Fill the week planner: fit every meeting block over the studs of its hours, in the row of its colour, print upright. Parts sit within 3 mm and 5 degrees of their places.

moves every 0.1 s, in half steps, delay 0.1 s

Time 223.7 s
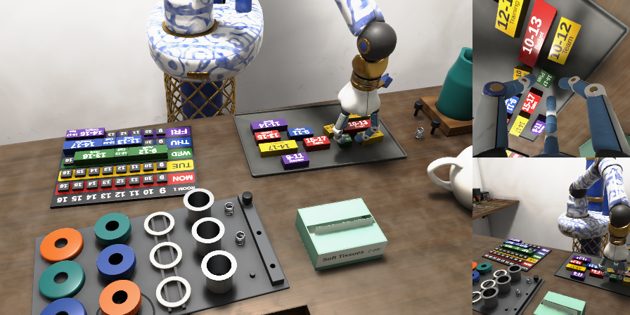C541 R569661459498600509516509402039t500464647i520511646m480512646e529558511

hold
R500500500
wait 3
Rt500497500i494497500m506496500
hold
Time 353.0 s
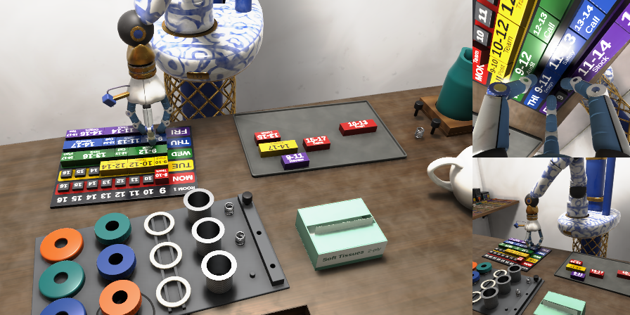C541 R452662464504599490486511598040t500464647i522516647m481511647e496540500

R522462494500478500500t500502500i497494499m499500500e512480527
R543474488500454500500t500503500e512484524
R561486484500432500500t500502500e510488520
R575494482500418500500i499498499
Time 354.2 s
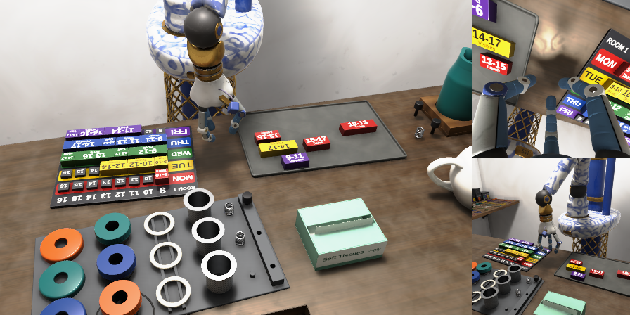C541 R493654453509600503401509487038t500464646i519511647m480511647e504536509

R584500480498410499500
R584500480500412497500
R582500480500412497500
R582504480498410499500
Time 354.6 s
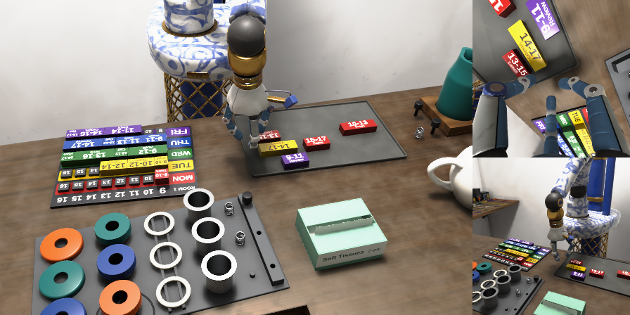C541 R512654448505600507433509426038t500464646i519511647m480511647e508541507

R580510481498414499500e527536485
R575516482500420497500e526540482
R565520485500430497500
R550522488498448499500
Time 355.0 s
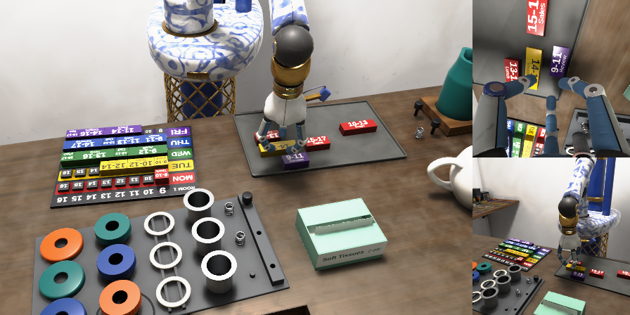C541 R527655444501600509485509401038t500464646i519511647m480511647e513548503

R531520493500468500500
R515516497501484498500
R504512498500494497500
R500506500498498499500
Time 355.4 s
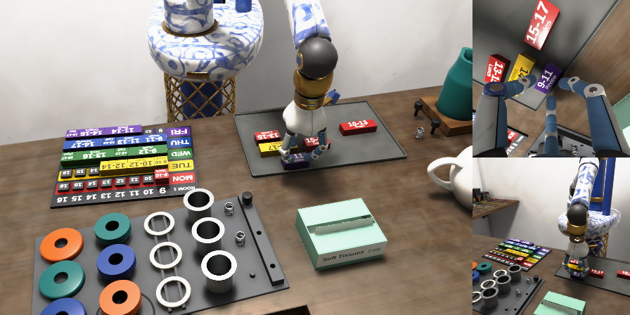C541 R537660441498600509521510403038t500464646i519511647m480511647e516554500

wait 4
R500500500
hold
hold
R500506500
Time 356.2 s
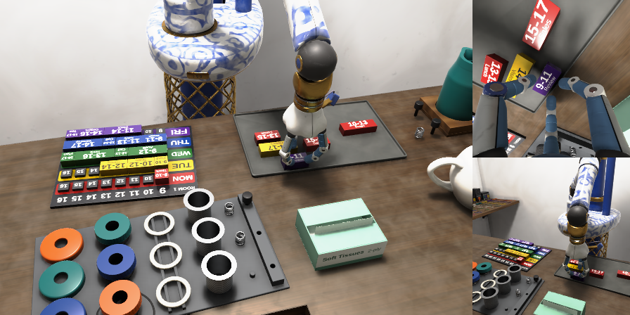C541 R537661441498600509522509403038t500464646i519511647m480511647e516555500

R500514500500502500500
R500518500
R500516500
R500512500
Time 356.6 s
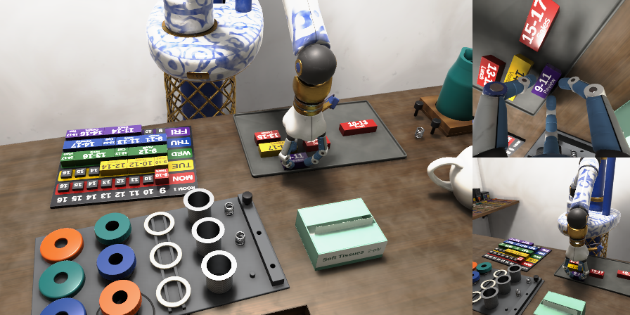C541 R537664441498600509521509403038t500464646i519511647m480511647e516556499

R500508500
hold
hold
hold
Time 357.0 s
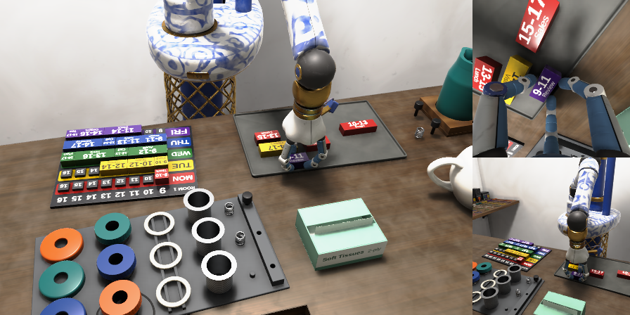C541 R537666441498600509521509403038t500464646i519511647m480511647e517557499

Rt500504500i497498500m503498500
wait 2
Rt500503500m502499500
Rt500504500i498498499m503498499
Rt500505500i497498500m504497499
Rt500505500i497497500
Rt500505499i496496499m504496498
Rt500505498m503496498
hold
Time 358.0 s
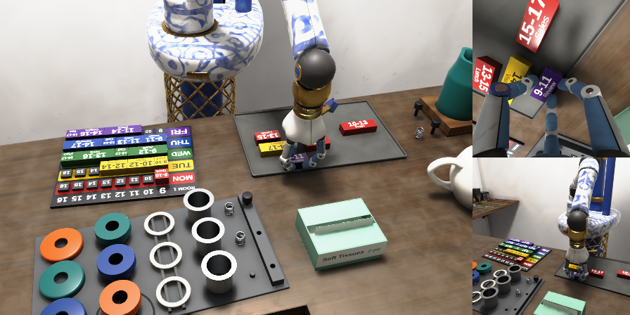C541 R537666441498600509521509403030t500468647i516510647m485510647e517557499

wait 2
R500490500
R497476500
R494462501500504500500
R489454501500512500500
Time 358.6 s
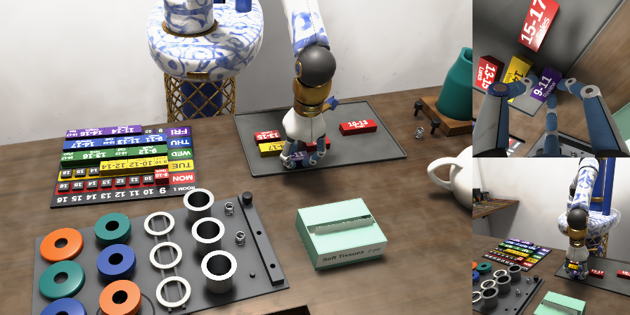C541 R537664441498600509521509403030t500468647i516510647m485510646e516555499

R468454508500534500500
R446460514500558500500
R431470517500574500500
R421480520502586501500
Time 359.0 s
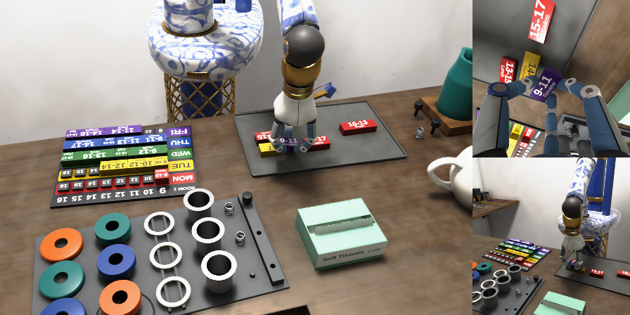C541 R530654443501600508496508400030t500468647i516510647m485510646e512547503

R416488523502590501500e483466522
R416494523500590500500e486470522
R418496527500590500500
R415498528502590501500
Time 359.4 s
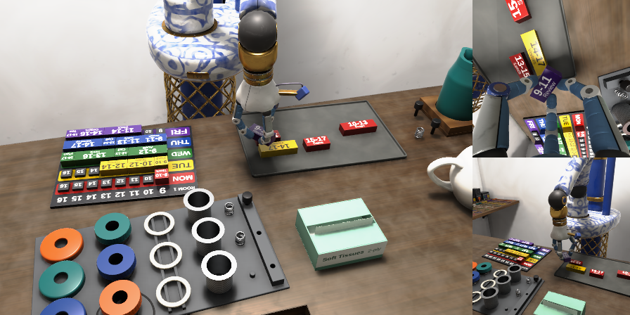C541 R513651448507600506434509425030t500468647i516510647m485510646e508539508

R415498528502588501500
R417500529502590501500
R417500532500590503500
R416498533500588503500
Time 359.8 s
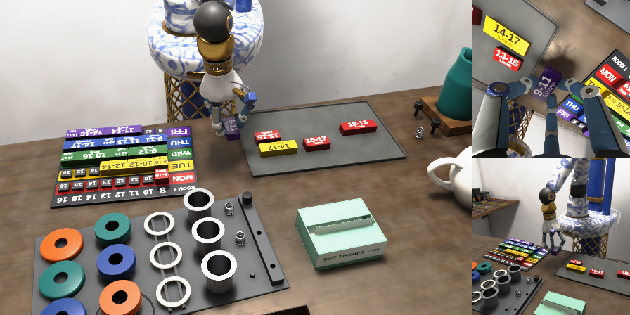C541 R494651455510600501401510486030t500468647i516510647m485510646e503533512

R415498535500590500500e490488513
R417500534500590500500
R417504534500588503500
R416508536500588503500
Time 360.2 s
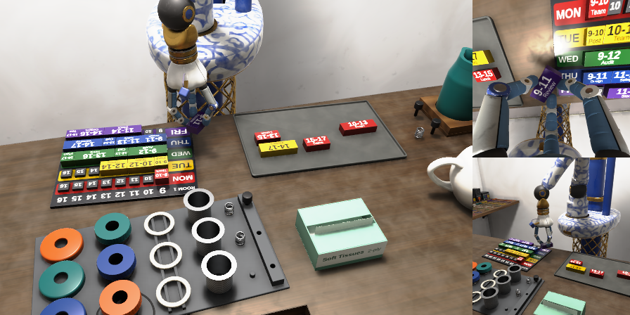C541 R475651463508599495416510553030t500468647i516510647m485510646e500530515

R420516537502584501500
R430522534502576501500
R443524527500560503500
R458522521499542502500
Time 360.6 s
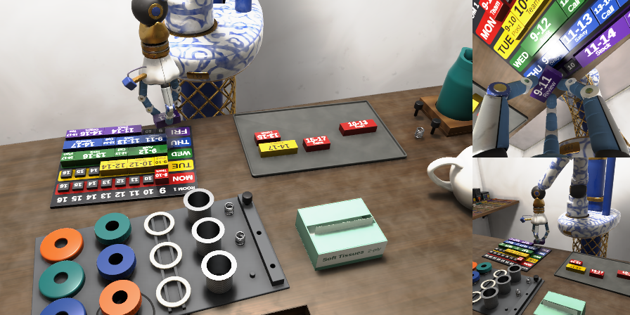C541 R458654471504600491465509593030t500468647i516510647m485510646e497531511

R476518512500524500500
R491514505502510501500
R499508502
R500504500
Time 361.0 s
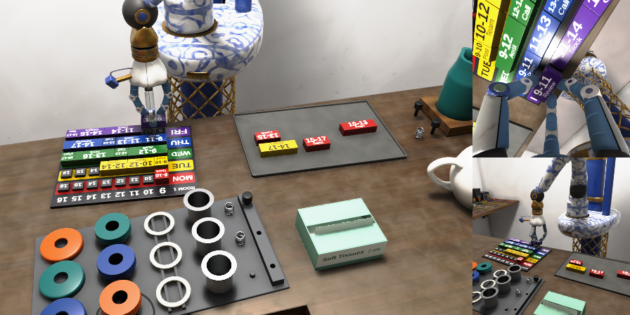C541 R452658474501600491486509599030t500468647i516510647m485510646e495533507

hold
hold
hold
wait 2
R500506500499500502500
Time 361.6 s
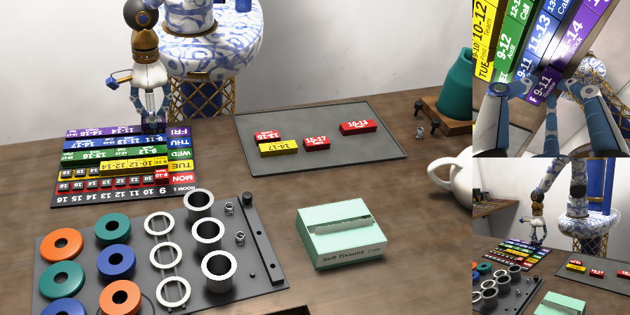C541 R452659474501600491486509599030t500468647i516510647m485510646e495534507

R500512500
R500514500
R500514500
R497512500e506510489
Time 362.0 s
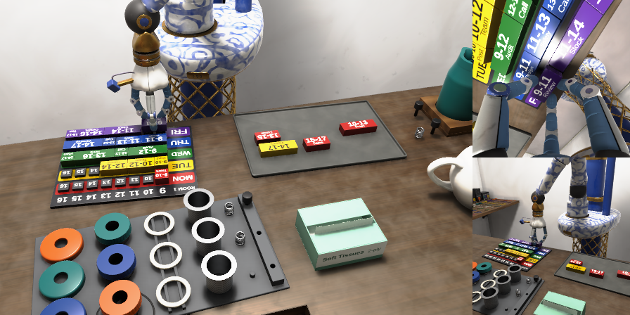C541 R452661474500600491486509599030t500468647i516510647m485510646e495535505

R500508500e506510492
R501506498e502504494
R500504500e499502494
R499502502e500500497
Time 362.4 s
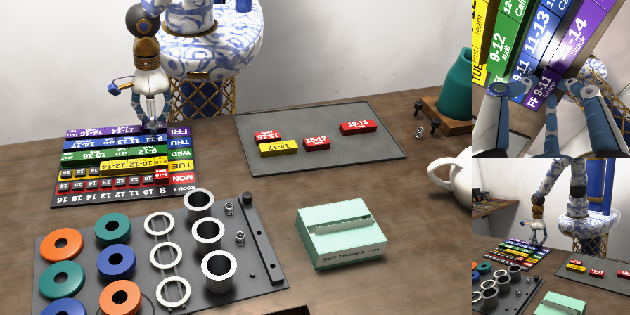C541 R452663474500600491486509599030t500468647i516510647m485510646e496537503

hold
R500500500
hold
hold
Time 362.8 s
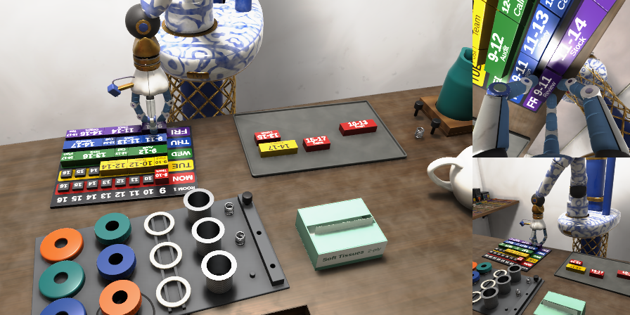C541 R452664474500600491486509599030t500468647i516510647m485510646e496537503

Rt500497500i504503500m496503500
Rt500496500i507504500m493504500
Rt500495500i506503499m494503499
Rt500495500i503502500m496502500
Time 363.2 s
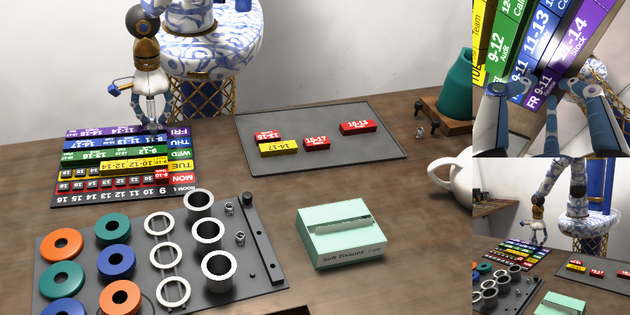C541 R452664474500600491486509599037t500466647i519512647m481512646e496537503

Rt500496500i499499500m501499500
Rt500498501
Rt500500501
Rt500501502i499499500m502499500
Rt500502501
Rt500502501
Rt500501500
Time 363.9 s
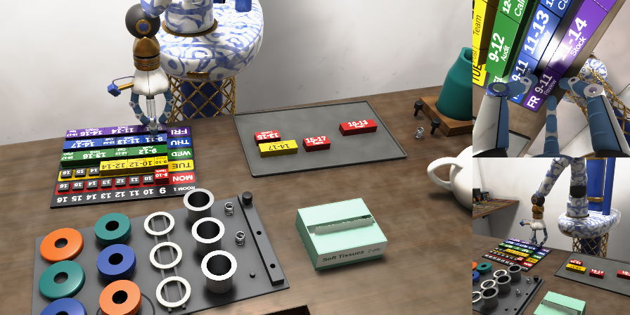C541 R452664474500600490486509599036t500467648i519512647m481511646e496537503

Rt500499499
R500498500t500498499
R500486500
R500474500t500498500m499500500
R503464500502496501500
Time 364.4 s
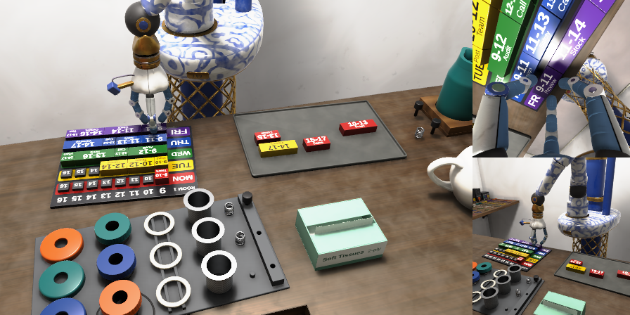C541 R452662474500600491486509599036t500466647i519512647m482511646e496536504

R510458497502488501500
R529468492500466500500
R548482487500444500500
R565492482500426500500
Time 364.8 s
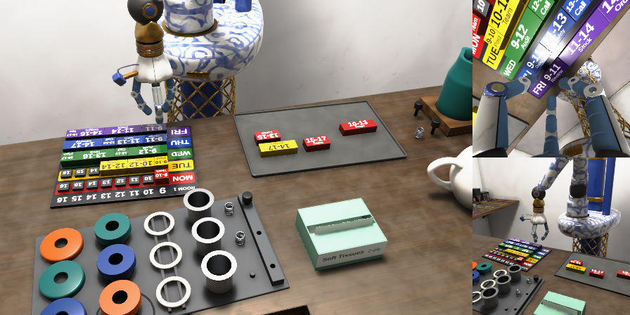C541 R456654473501600491467509594037t500465647i519512647m481511646e497531511

R575498482501414498500
R576500481501412498500
R577500479501410498500
R577500479501410498500
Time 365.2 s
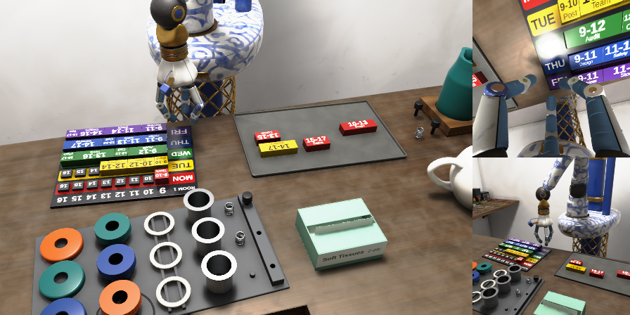C541 R473654468506600494417508555037t500465647i519511647m481511646e498529515

R577500479500412497500e513506500
R579500480500412497500
R577500479501412498500
R576500481501412498500
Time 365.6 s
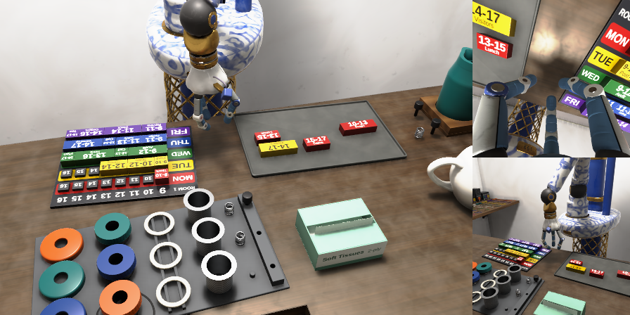C541 R490654463509600500401509489037t500465647i519511647m481511646e501530515

R577500479500412500500
R579498480500412500500
R579500480501412498500
R576504481501412498500
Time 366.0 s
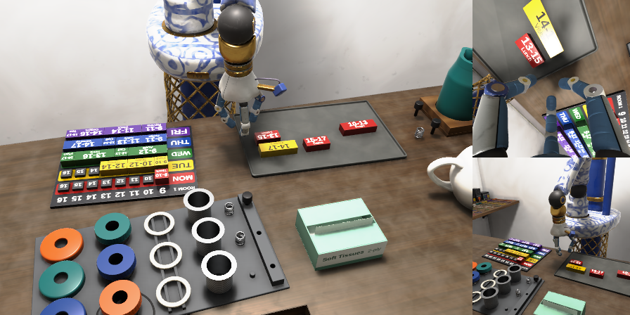C541 R507654458506600506431508428037t500465647i519511647m481511646e505534513

R576508481501412498500
R573512481500418497500e527530485
R566518483498424499500
R553522488500440500500
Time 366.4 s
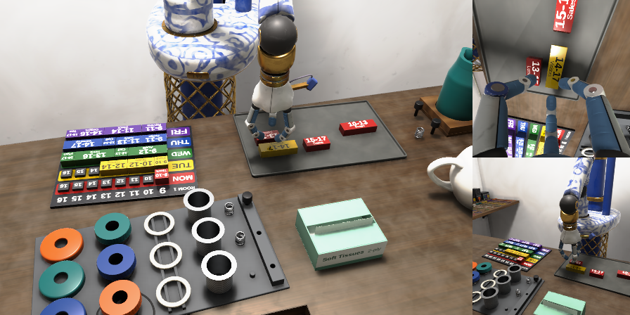C541 R522655454502600509482509402037t500465647i519511647m481511646e510540509

R537522491500458500500
R521518496498476499500
R508514499500490497500
R501506498
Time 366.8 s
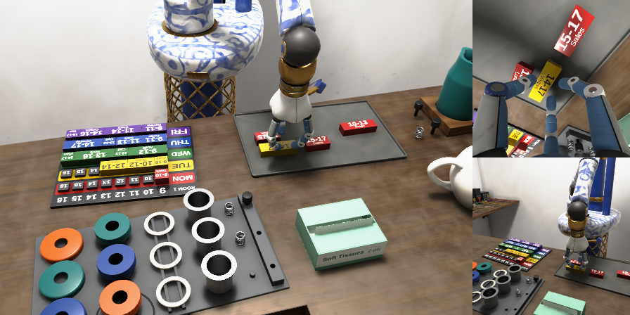C541 R531660452498600509517509402037t500465647i519511647m481511646e514545506

R500502500
R500502500
hold
hold
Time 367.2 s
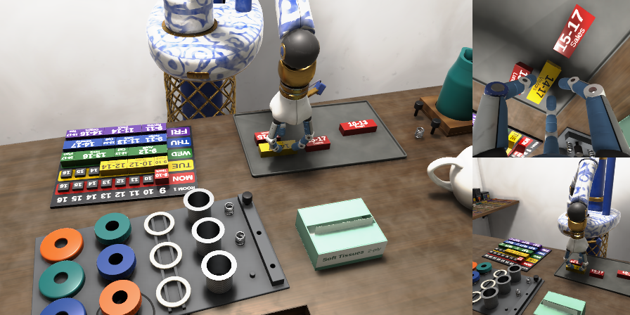C541 R531661452499600509518509402037t500465647i519511647m481511646e514546505

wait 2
R500506500
R500514500499500502500
R500518500
R500516500
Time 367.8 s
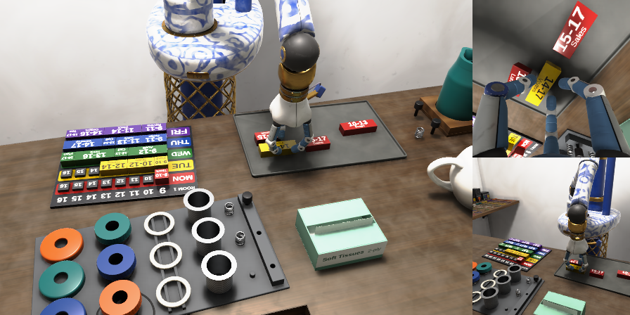C541 R531663452498600509518509402037t500465647i519511647m481511646e514547505

R500510500
R500508500
Rt500500499
hold
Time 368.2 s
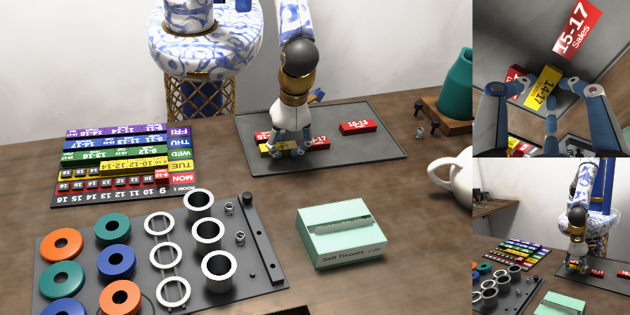C541 R531666452498600509518509402038t500464647i519511647m481511646e515548504

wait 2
Rt500502501i496497500m504497501
hold
Rm504498500
Rt500501500
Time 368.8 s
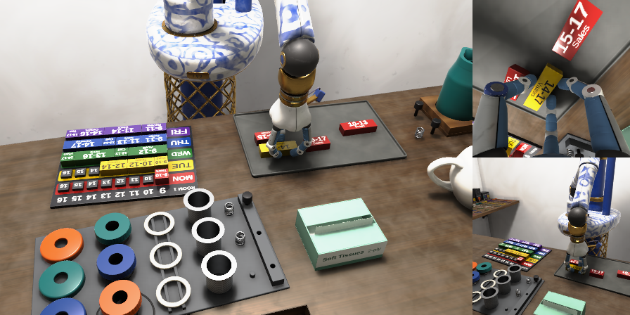C541 R531666452498600508518509402033t500465647i517510647m483510647e515549504

Rt500502499i497498499m502499499
Ri496497499m501499500
Rt500503499i495497498
Rt500503499
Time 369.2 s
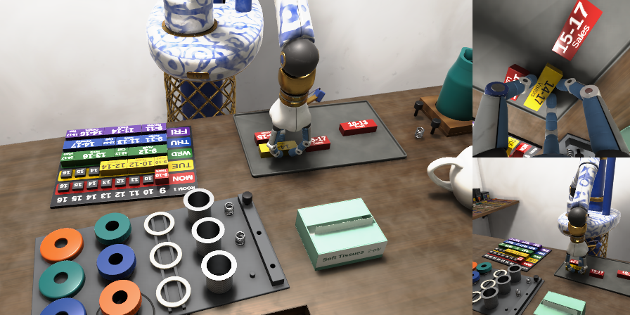C541 R531666452498600508518509402030t500466647i515509647m485509647e515549504

Rt500504498i497497497m500498499
Ri499497498
hold
hold
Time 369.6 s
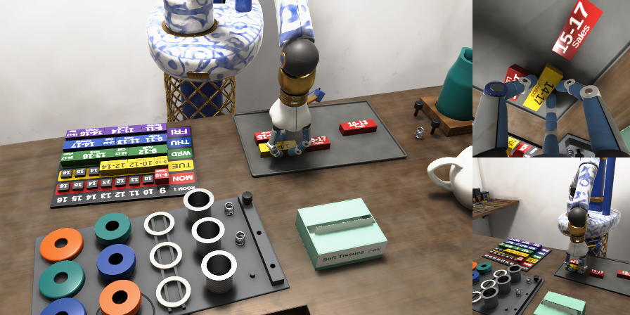C541 R531666452498600508518509402029t500466646i513509646m485509646e515549504

R500488500
R497476500
R493462499
R484454498
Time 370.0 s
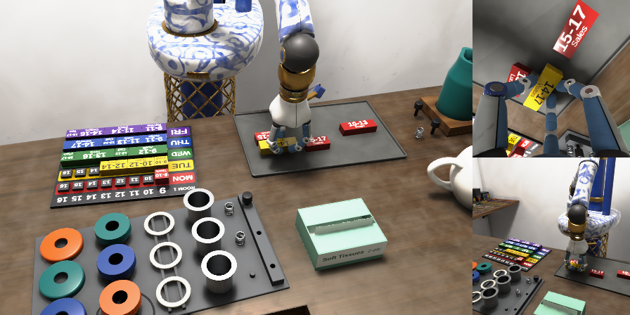C541 R531662452498600508518509402029t500466646i513509645m485509646e514547505

R455454490
R421460484
R396470477
R383482475
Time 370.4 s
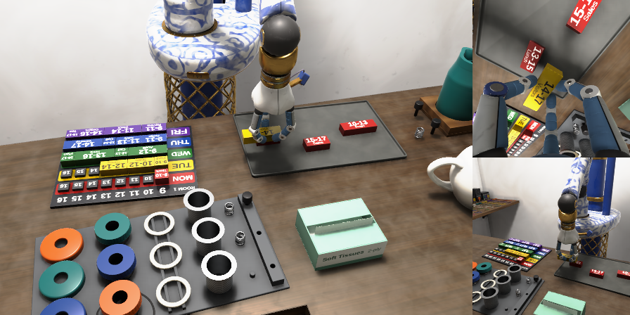C541 R518653450499600508518508402029t500466646i513509645m485509646e507540506

R378490474
R377494475500502500500e454494482
R377496475
R378498474
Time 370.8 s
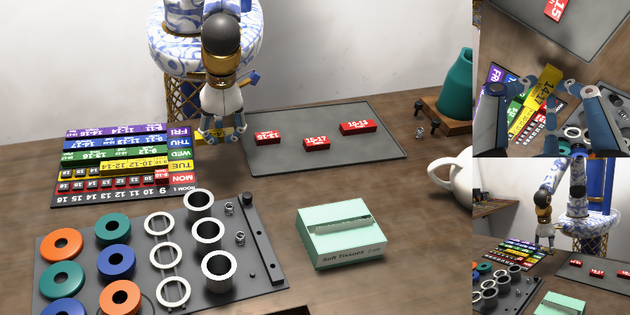C541 R490651445499600508517508402029t500466646i513509645m485509646e495537503

R378500474
R378498474499502502500
R379498477
R379500477
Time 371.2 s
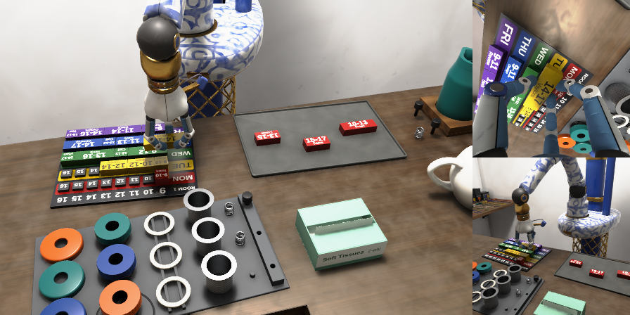C541 R463651439499600508517508402029t500466646i513509645m485509646e483538497

R378504474
R380508475499502502500
R386516477
R396522477e449542471
